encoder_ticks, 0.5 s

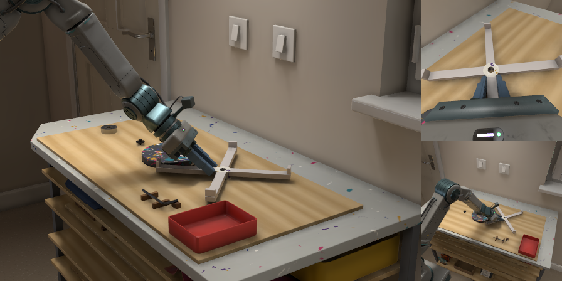R joints 15 45 0 101 -114 23 -42, 682 -245 32, 53 -51 -68, -70 -72 -1, 21. Torso joints 484. Camera -107 -1462 599, 52 79 -33, 84 -55 -1
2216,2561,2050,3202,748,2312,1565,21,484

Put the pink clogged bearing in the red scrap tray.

2207,2554,2040,3200,783,2301,1534,38,483
